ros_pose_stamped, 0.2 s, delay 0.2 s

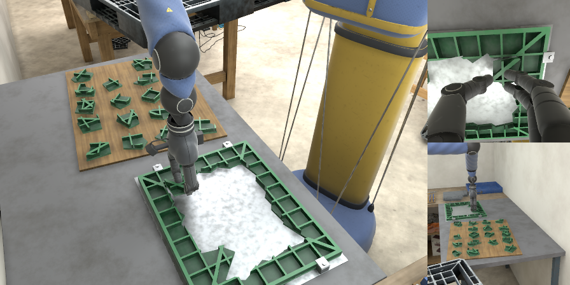R 783 -71 55, -2 -1 -100, -46 -89 2, 21, tips 0 -23 176, 15 20 177, -15 22 178. Base. Camera 1216 430 754, -55 -52 -65, -68 73 0
pose: {position: {x: 0.7828, y: -0.0715, z: 0.0551}, orientation: {x: 0.972, y: -0.235, z: -0.010, w: 0.006}}
gripper: {position: 0.0208}
thumb: {thumb_x: 0.0000, thumb_y: -0.0228, thumb_z: 0.1765}
index: {index_x: 0.0152, index_y: 0.0195, index_z: 0.1774}
middle: {middle_x: -0.0152, middle_y: 0.0215, middle_z: 0.1779}
base: {forward: 0.0000, left: 0.0000, turn_left: 0.000}

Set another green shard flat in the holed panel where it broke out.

pose: {position: {x: 0.7827, y: -0.0706, z: 0.0456}, orientation: {x: 0.972, y: -0.235, z: -0.007, w: 0.008}}
gripper: {position: 0.0062}
thumb: {thumb_x: 0.0000, thumb_y: -0.0135, thumb_z: 0.1734}
index: {index_x: 0.0152, index_y: 0.0138, index_z: 0.1756}
middle: {middle_x: -0.0152, middle_y: 0.0131, middle_z: 0.1754}
base: {forward: 0.0000, left: -0.0001, turn_left: -0.001}
